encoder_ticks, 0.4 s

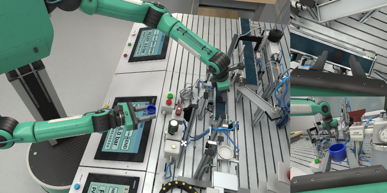R joints 28 -9 -66 72 -111 10 -47, 485 369 202, 29 95 -8, 96 -29 -1, 38. L joints 21 63 -22 69 51 -68 -131, 555 744 141, 20 28 -94, 82 -57 0, 58. Torso joints 807. Camera 944 34 1017, -52 35 -78, 56 83 0
2368,1940,1295,2868,786,2164,1514,38,2284,2769,1797,2832,2631,1272,562,58,807

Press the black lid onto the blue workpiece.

2368,1940,1294,2868,788,2163,1514,29,2281,2757,1792,2819,2621,1291,563,58,807
